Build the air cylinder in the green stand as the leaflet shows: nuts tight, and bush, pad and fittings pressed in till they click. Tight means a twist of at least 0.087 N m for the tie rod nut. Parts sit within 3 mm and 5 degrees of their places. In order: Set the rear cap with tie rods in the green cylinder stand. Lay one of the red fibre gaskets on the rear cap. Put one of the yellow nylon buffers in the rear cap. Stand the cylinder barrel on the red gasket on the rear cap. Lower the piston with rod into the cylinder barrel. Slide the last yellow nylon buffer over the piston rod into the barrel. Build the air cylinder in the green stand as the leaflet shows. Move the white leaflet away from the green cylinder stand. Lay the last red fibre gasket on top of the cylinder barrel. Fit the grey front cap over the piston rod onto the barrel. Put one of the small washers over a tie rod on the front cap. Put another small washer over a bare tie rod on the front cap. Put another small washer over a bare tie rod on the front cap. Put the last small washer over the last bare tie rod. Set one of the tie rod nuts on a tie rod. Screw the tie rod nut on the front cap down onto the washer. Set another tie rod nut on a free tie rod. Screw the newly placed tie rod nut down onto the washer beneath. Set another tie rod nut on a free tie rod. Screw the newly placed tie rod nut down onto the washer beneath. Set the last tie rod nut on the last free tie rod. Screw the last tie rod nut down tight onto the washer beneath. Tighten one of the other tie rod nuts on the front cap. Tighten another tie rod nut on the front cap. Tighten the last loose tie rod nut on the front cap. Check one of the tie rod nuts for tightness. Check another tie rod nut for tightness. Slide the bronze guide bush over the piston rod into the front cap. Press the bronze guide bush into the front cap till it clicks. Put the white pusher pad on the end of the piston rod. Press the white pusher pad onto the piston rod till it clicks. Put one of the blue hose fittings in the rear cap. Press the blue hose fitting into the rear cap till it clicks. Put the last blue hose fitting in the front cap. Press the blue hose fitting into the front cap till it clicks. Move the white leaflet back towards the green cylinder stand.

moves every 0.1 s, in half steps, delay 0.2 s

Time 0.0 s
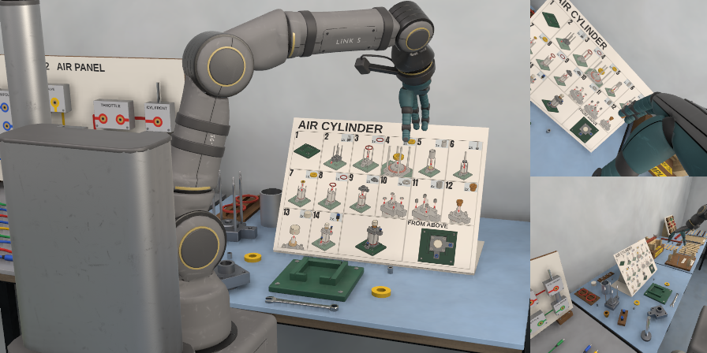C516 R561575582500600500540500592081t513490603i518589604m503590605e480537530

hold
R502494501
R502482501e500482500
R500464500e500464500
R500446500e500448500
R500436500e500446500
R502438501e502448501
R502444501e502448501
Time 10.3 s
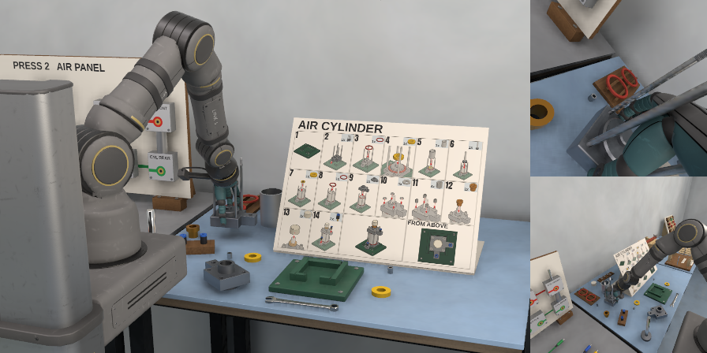C516 R473638667501600504524495597060t513503605i518575606m503576605e462534589

R537402449500538500500
R547434435500548500500
R549456436500550500500
R548474440500546500500
R544482443500542500500
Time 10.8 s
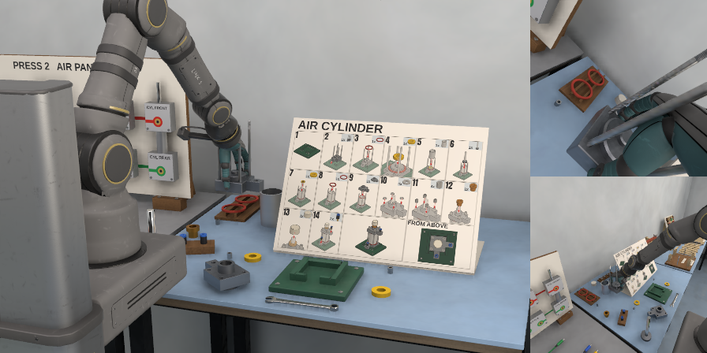C516 R478618660502600504540495592060t513503605i518575606m503576605e444520580

R544488443498540499500
R544490443498542499500
R549492436498548499500
R557492429498554499500
R567494415498564499500
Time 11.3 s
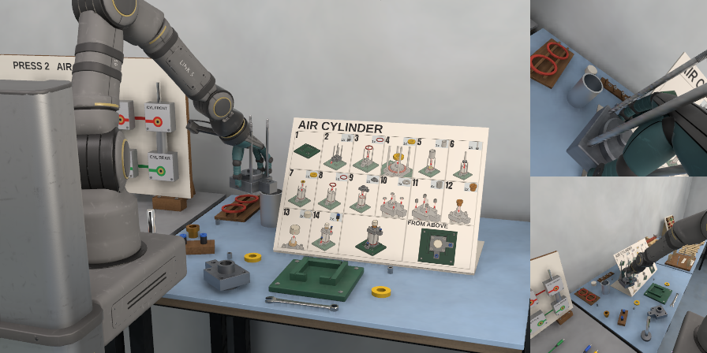C516 R488613646502600503569496572060t513502605i518575606m503576605e431517579

R573496407499570497500t500530496
R578500401499576497500
R578504399499576497500e456560577
R579512397499578497500
R578520399498576499500
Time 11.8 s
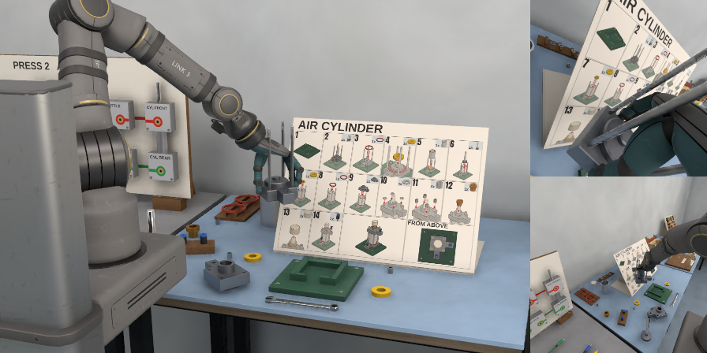C516 R501613630503600502593496536060t512503605i518575606m503576605e419522587

R578538399498576499500
R574556403498572499500
R554586430498552499500
R531602459498530499500
R512600483
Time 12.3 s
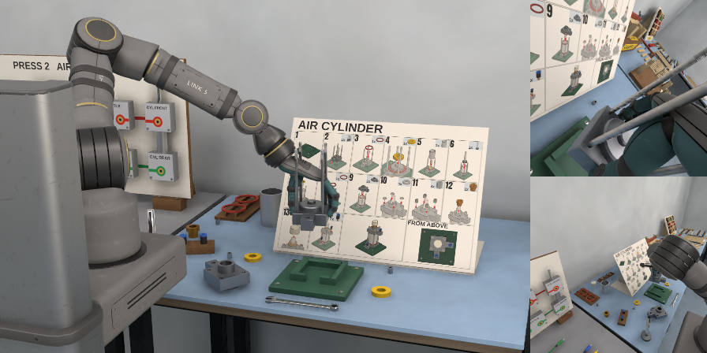C516 R519621606504600499597496475060t512503605i518575606m503576605e420538605

R502580494500504500500
R499546497t502529496
hold
hold
hold
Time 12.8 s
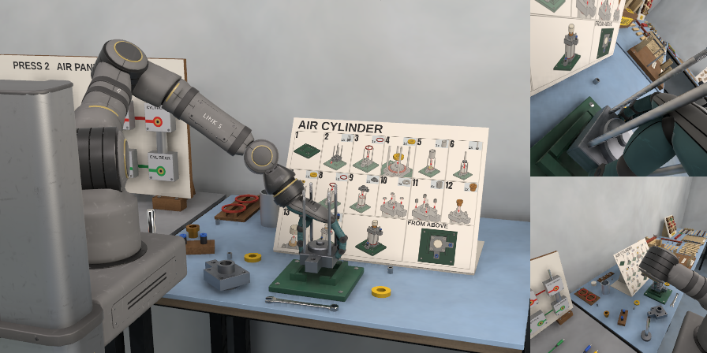C516 R521638603504600499594496467060t512503605i518575606m503576605e429549612

R500504500500498500500
R498512499
R499518497
R499516497
R500516500
R500514500
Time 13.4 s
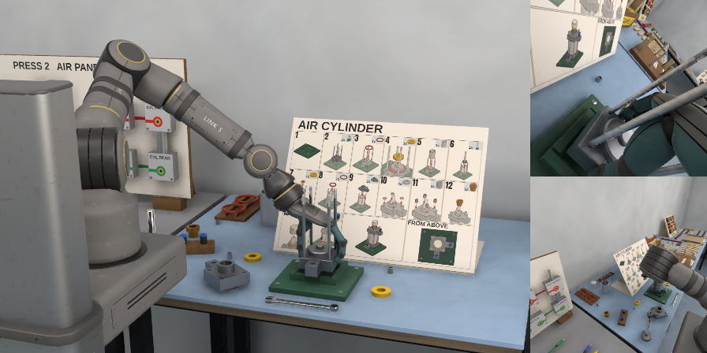C516 R521640603504600499594496468060t512503604i518575606m503576605e430549612

R500510500
Rt503530496i500481498
hold
hold
R501502503t502523498i500486499m500493499
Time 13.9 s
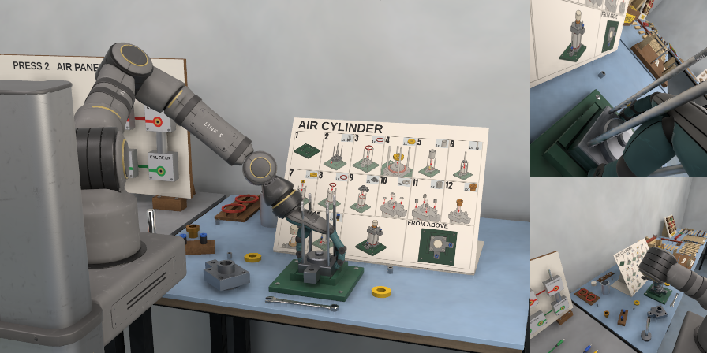C516 R521643603504600499594495467060t512502604i517575606m503575605e431550613

Rt500508500i500495500m500498500
Rt500499500i500501500m500501500
Rt500499500m500501500
Rt500498500i500502500m500502500
Rt501498500i500502500m500502500
Rt501494500i500506500m500506500
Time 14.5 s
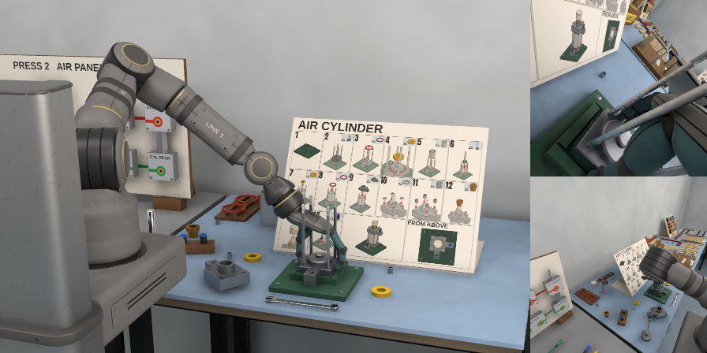C516 R521644603504600499595496468064t512500604i517577605m503577605e432550613

Rt501493500i500506500
Ri500504500
R501500498
Rt501500500
Rt500501500m501500500
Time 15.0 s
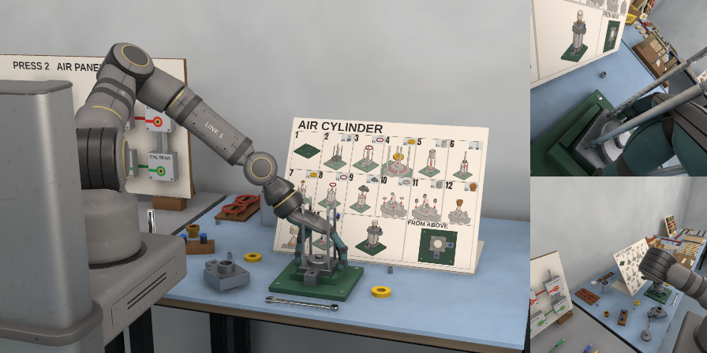C516 R521644603504600499595496468077t513493604i517583605m503583605e431550613

hold
Rt500501500
hold
Rt500502501
R500496500
R500482500t499502501
R500462500t499502500
R502430501
R502404501
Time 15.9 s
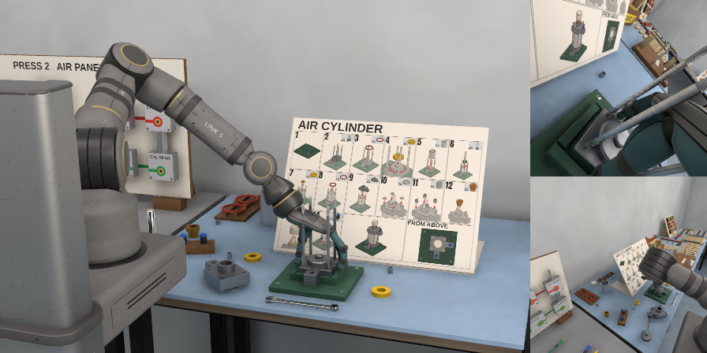C516 R521643603504600499594496468076t513495605i517583605m504583605e431550613

R500386500
R500378500t500499500e453466478
R500376500e456470477
R502372501e460472476
R502368501e467472475
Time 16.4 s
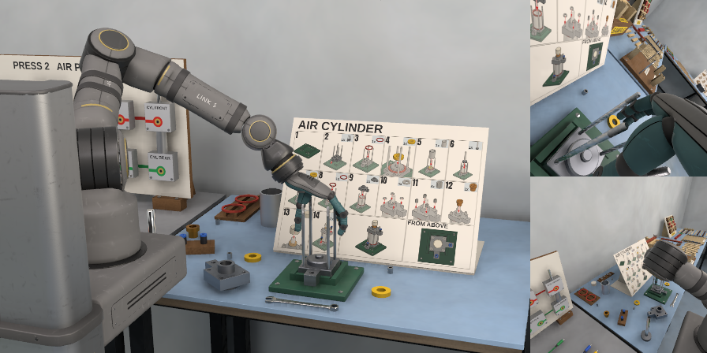C516 R521623603504600499595496468075t512496605i517583605m504583605e423542608

R499366506500496500500e470470474
R484380532500476500500
R468400569500454500500
R456430598499436502500
R449454613499428502500
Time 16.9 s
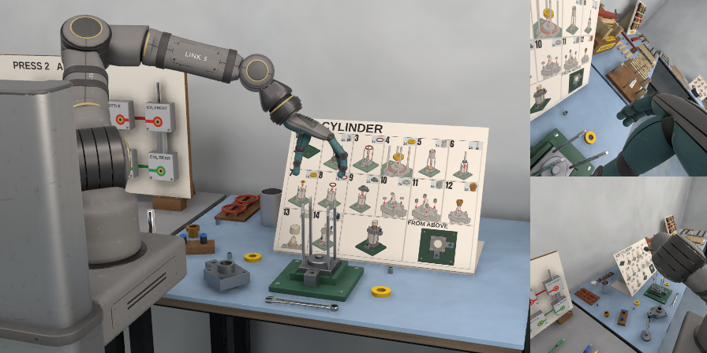C516 R521598603504600499595496469075t512495605i517583605m504583605e415536603

R448472617499424502500
R447480619499424502500
R446484616499424502500
R447488619501424503500
R448494617501424503500
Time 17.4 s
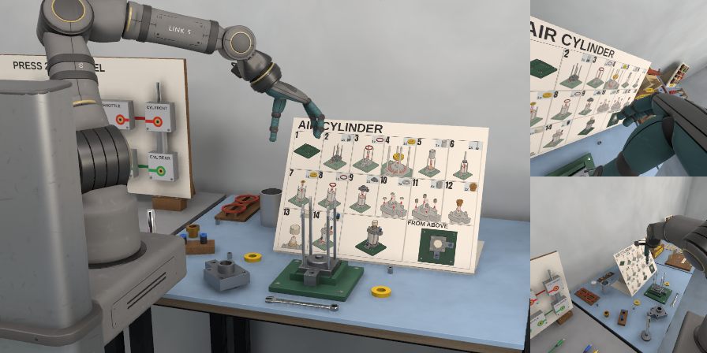C516 R509584627503600500597497523075t512495605i517583605m504583605e411525589

R449496618501424503500
R448498617499424502500e555494500
R447500619502424501500e550508519
R447504619499424502500
R447508619501424503500
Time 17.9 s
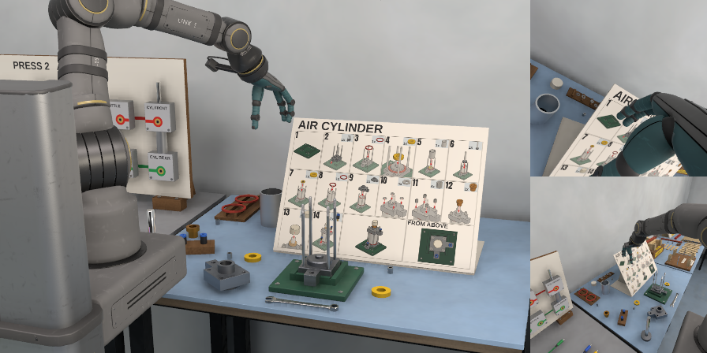C516 R497583653502600501570498571075t512495605i517583605m504583605e422519583

R447512619499424502500
R447516619501424503500
R448522617499424502500
R452528612499428502500
R457534601499434502500
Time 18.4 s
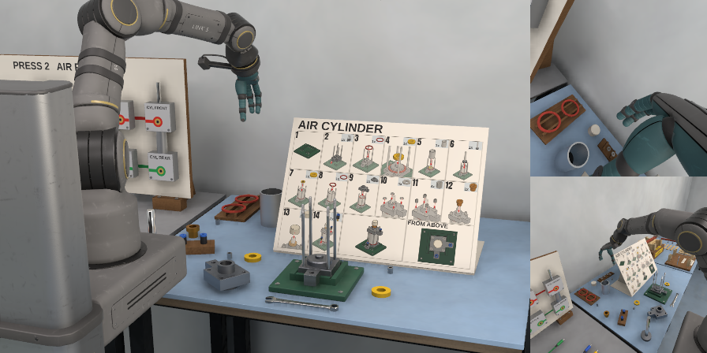C516 R485584678501600500520499598075t512495605i517583605m504583605e431526593

R463540586501444503500
R472556564501456503500
R480576546501468503500
R489598526
R495614511
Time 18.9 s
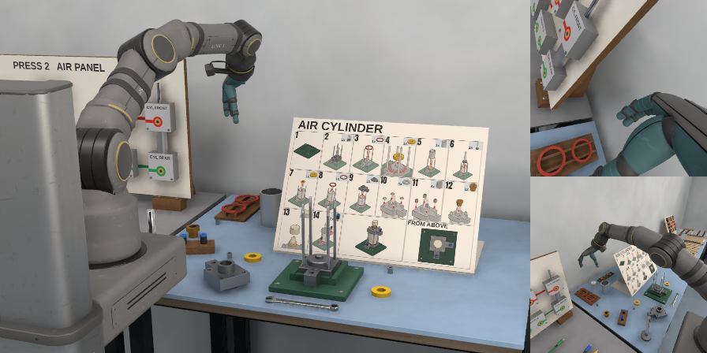C516 R476589698501600500476500597075t512495605i517583605m504583605e444545608

R499624502500498500500
R500626500e496536514
R502626501e500548515
R503622499e503552514
R501604498
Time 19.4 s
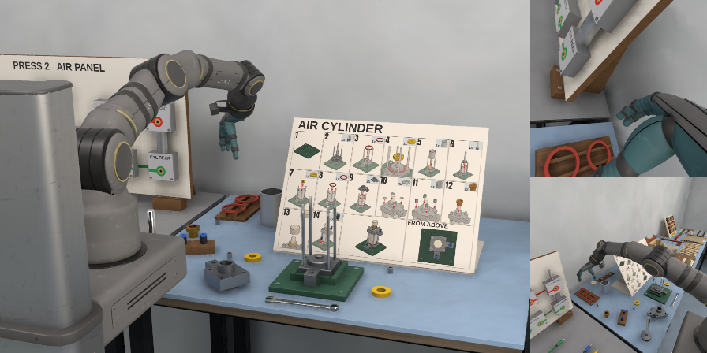C516 R474615702500600500466500594075t512495605i517583605m504583605e447556612

R501580498
R501546498
hold
hold
hold
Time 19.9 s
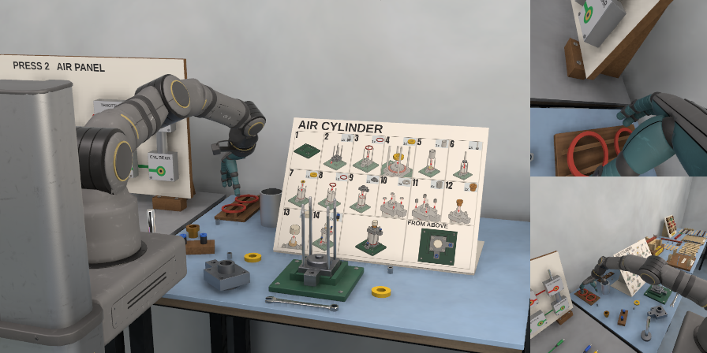C516 R474635702500600500466500594075t512495605i517583605m504583605e448566614

R503516499
R503536499
R503548499
R502544501
R502536501
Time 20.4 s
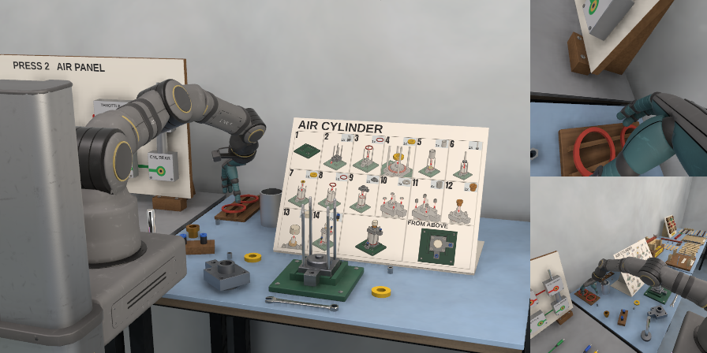C516 R474639702500600500466500594075t512495605i517583605m504583605e448568614

R500528500
hold
hold
hold
R501500498t500502500i500497500m500498500
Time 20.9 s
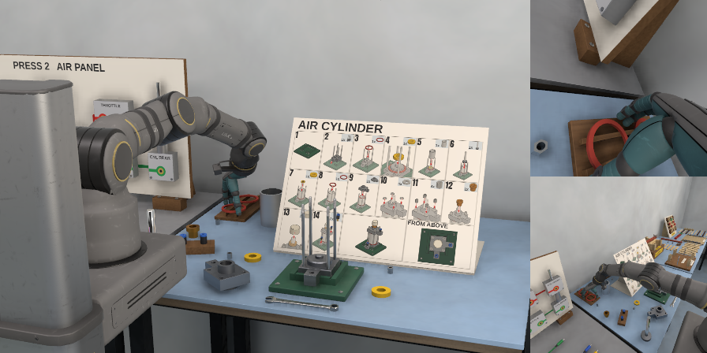C516 R474647702500600500466500594075t512495605i517583605m504583605e450573615

Rt500504500i500495500m500495500
Ri500495500
Rt500503500i500495500m500495500
Rt501498500i500495500m500495500
Ri500495500m500495500
Ri500495500m500495500
Ri500495500m500495500
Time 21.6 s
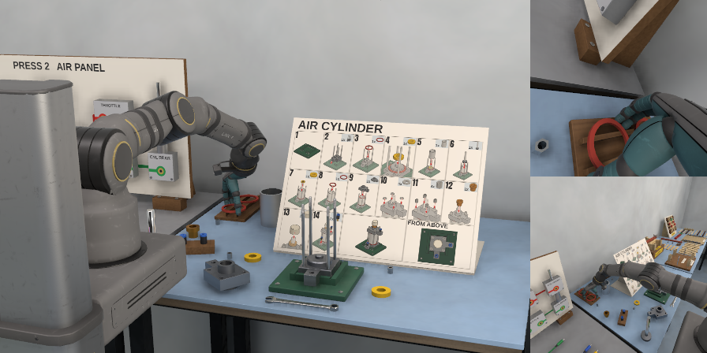C516 R474647702500600500466500594065t512498605i517576605m504577605e450573615

Ri500495500m499500500
Ri501495500m500501500
Ri501495500
Ri500495500
Ri500495500
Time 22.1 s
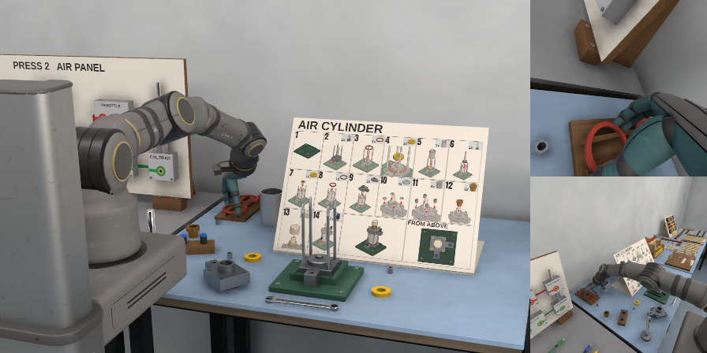C516 R474647702500600500466500594063t513496605i517569605m504574605e450573615

Ri499500500
Rt500505501i500499500m500498500
Rt500510501i500496499m500497499
Rt500511501i500494499
Ri500493499m499497500
Ri500492499m499497500
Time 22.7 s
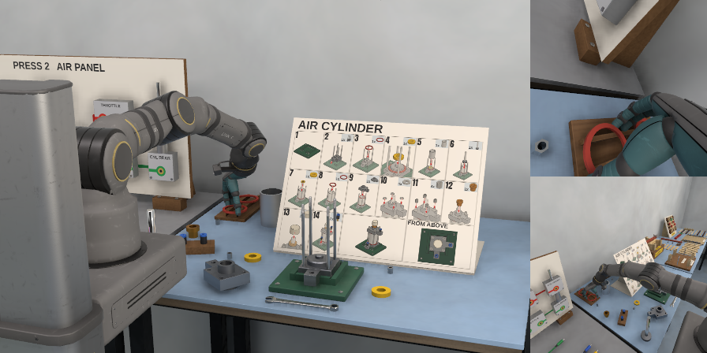C516 R474647702500600500466500594060t513497605i518565605m504573605e450573615

hold
Rt501508501m500497500
hold
R503498499
R503484499
R503468499
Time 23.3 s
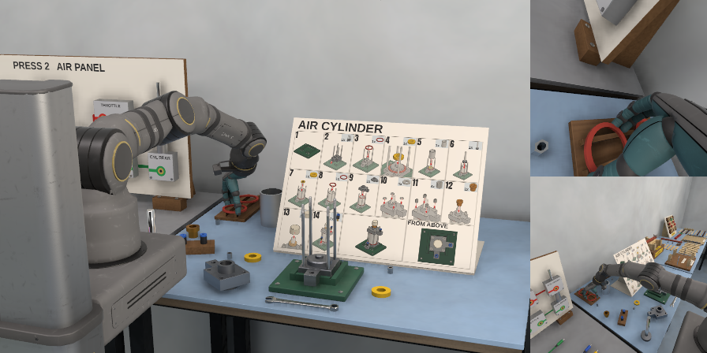C516 R474647702500600500465500594058t512499605i518566605m504572605e450573615

R500442500
R498420499
R499394497
R504378491500502500500
R516380468499508502500e480406476
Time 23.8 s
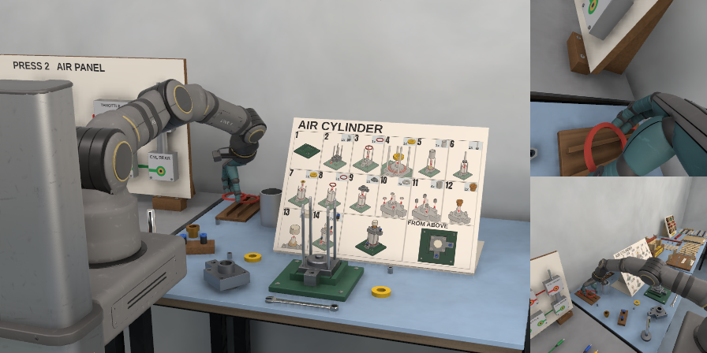C516 R474637702500600500466500594056t512499605i518566605m504569605e449568614

R531394437500514500500e477392468
R544418408500518500500e475386452
R552436389500520500500t502508501e479392443
R554454379499522502500
R557462378497524501500
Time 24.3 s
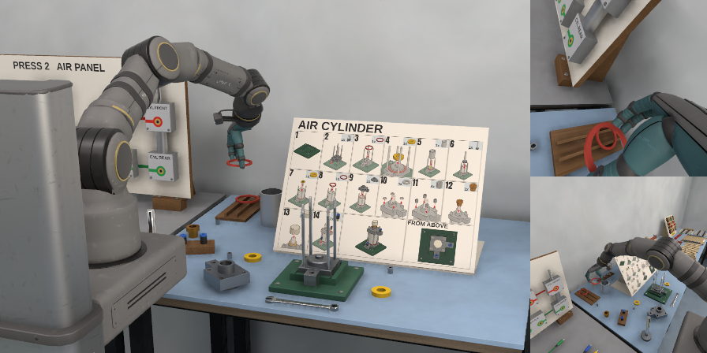C516 R479614692500600501473499596056t512499605i518566605m504569605e444547609

R557472377497524501500
R560476376498524499500
R561482374498524499500
R561482374498526499500
R558486375497526501500
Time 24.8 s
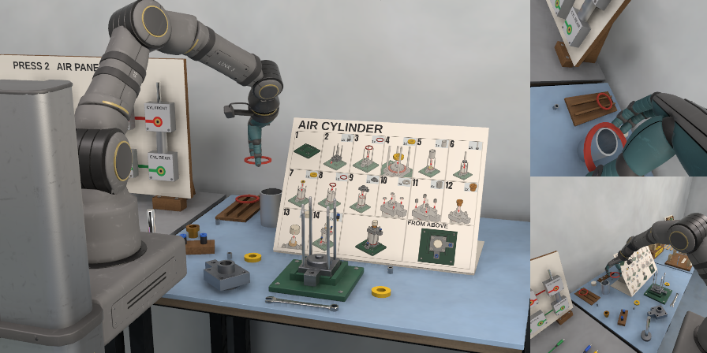C516 R492607665500600501491499600056t513498605i518565605m504569605e443529595

R558488375499526502500
R558494375500524500500
R560496376500524500500
R560498376498524499500
R560502376497524501500
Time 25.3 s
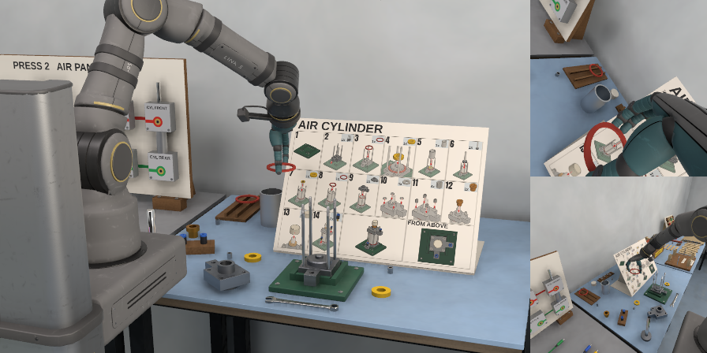C516 R504604638500600501510499600056t513498605i518565605m504569605e443520582

R557506377498524499500e511496479
R556514380500524500500
R547520401500520500500
R537526424499516502500
R521520457
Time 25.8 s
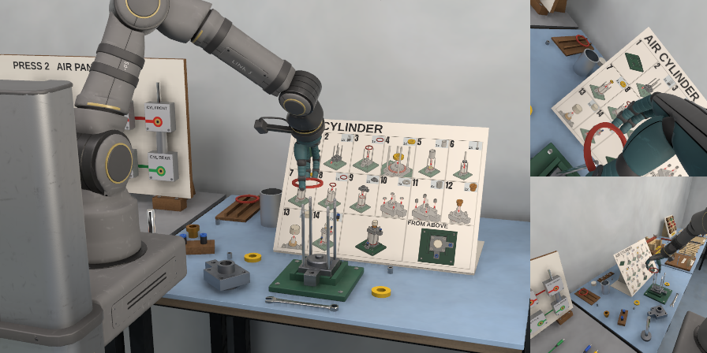C516 R516605614500600501526499597056t513498605i518565605m504569605e446518575

R511510481
R502502496498502499500
hold
R499500502
hold
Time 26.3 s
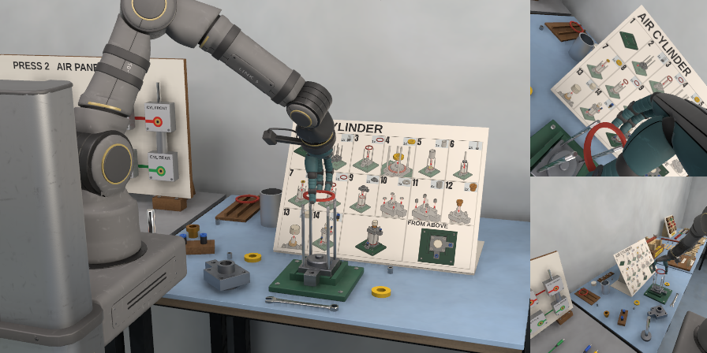C516 R521608604499600500533500595056t513498605i518565605m504569605e449520575

R502502501
R502508501
R501514503
R501518503
R499520502
R499534502
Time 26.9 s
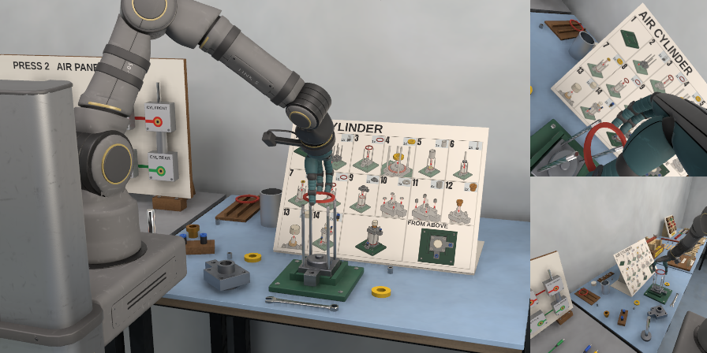C516 R521610604500600500533500594056t513498605i518565605m504569605e450520575

R499552502
R502576501
R502590501
R500596500
R500592500
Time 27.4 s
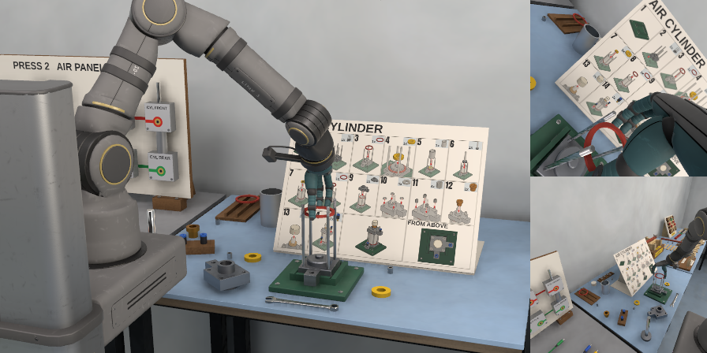C516 R520618604500600500533500594056t513498605i518565605m504569605e454523578

R500576500
R500558500
R500532500
hold
hold
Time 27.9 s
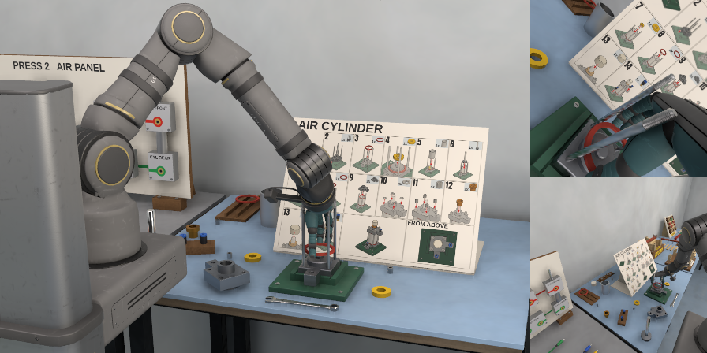C516 R521637604500600500533500594056t513498605i518565605m504569605e463531584

hold
R501500503
Rt500516501i499487498m500497500
R503502503t501526499i499481496m500494499
R501504503t501528499i499480496m500493499
R501506503t502528498i499479495
R500508500
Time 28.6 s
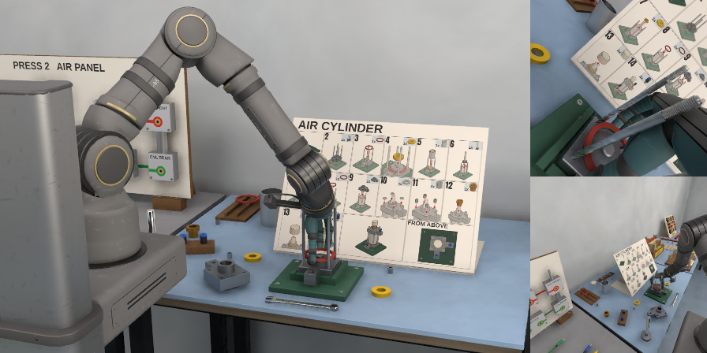C516 R521638604500600500533500594055t513499605i518565605m504568605e464533584

R502512501
R502516501
R501518503
R499518502
R499516502
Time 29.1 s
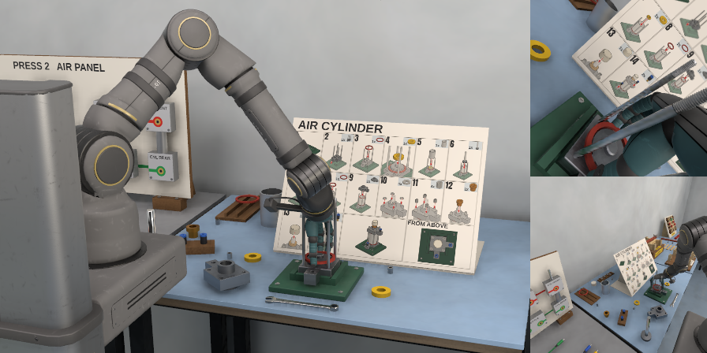C516 R521640604500600500533500594054t513500605i518565605m503567605e465534584

R499514502499498502500
Rt502528498i499480495
hold
hold
R501510503t501517500i499487498m500497499
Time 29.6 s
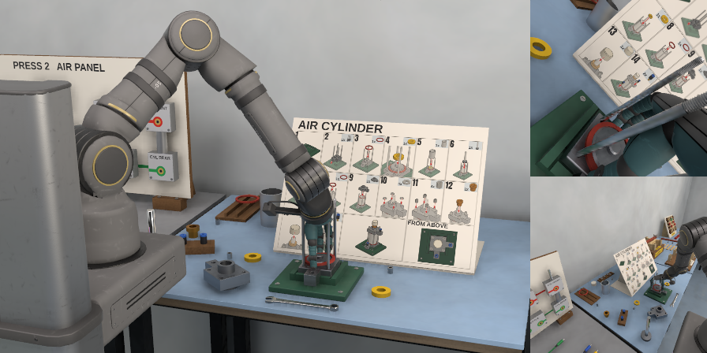C516 R521641604501600501534498594053t512500605i518565605m503567605e466534584

R501506503t500503500i500498500m500499500
R501502503t500499500i500501500m500501500
R503500503t500499500i500501500m500501500
Rt500498500i500502500m500502500
R501500503t500498500i500502500m500503500
Rt500494500i500510500m500510501
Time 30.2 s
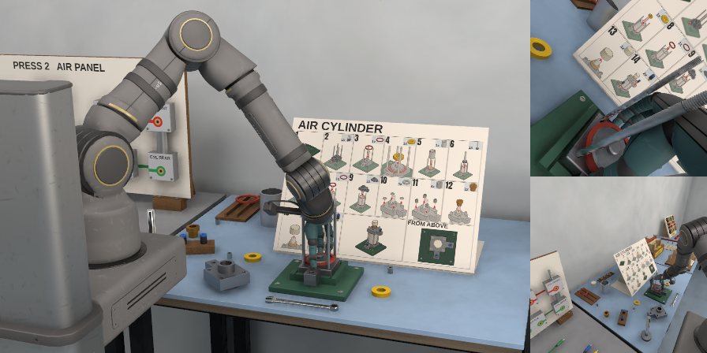C516 R521641604501600501533499594057t512498604i518567605m503569605e465534584

Rt501493499i500513500m500511500
Rt501494499
Rm500504500
Rt501500500
R500498500t500502501
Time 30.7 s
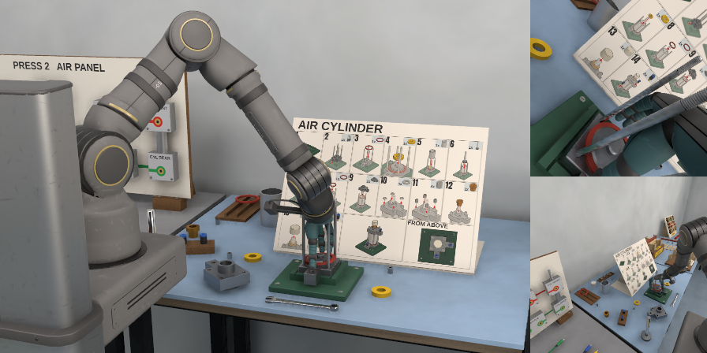C516 R521641604500600501533499594077t513490604i518580606m503580605e465534584

R498490495t500503501e492496503
R497482492497500501500
R497482492t500503501
hold
Rt500502500
hold
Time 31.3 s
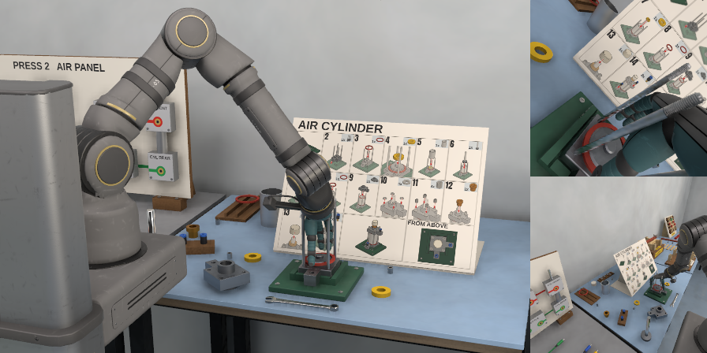C516 R520639603500600500533500594076t513493604i518581606m503581605e464533584

hold
Rt500502500i500498500m500498500
Rt500508500i500492500m500492500
Rt500512500i500489500m500489500
Rt500511500m500495500
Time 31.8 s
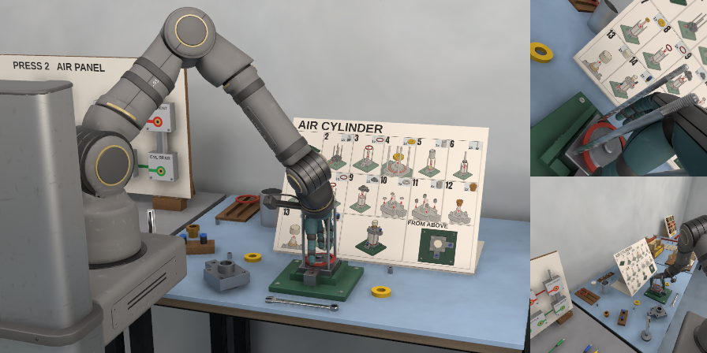C516 R520639603500600499533501594071t513496605i518580606m503580605e464533584

Rt500504500i500496500m500495500
Rt499504500i500498500
Rt500506500i499496500m500497500
Rt500501500i500499500m500499500
Rt500505500i500496500m500498500
